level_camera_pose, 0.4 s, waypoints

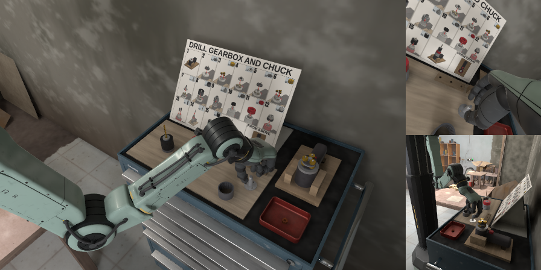R 103 650 545, 0 100 0, 78 0 63, 26, tips 20 33 149, 31 79 150, 8 79 150, -13 49 80. Base. Camera 711, -3 67 74, 100 5 0
R526663386500600500578500563026t500500500i500500500m500500500r500500500 B500500500

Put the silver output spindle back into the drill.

R526669386500600500578500563026i500499500
